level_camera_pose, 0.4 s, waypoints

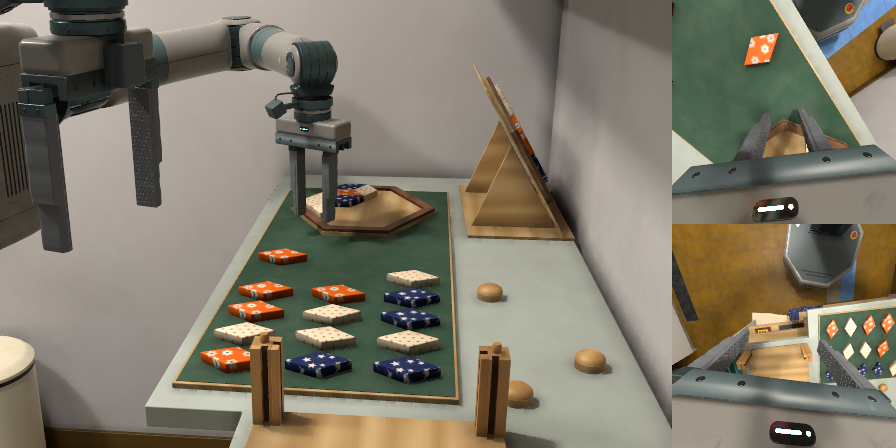R -215 236 724, 0 100 0, 37 0 93, 128. L -39 440 1362, 1 100 1, -82 0 58, 52. Base. Camera 500, 0 32 95, 100 0 0
R446559431500600500537500593128 L490610590501600501418500558052 B500500500

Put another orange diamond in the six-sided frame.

L478612563500600500458500591052
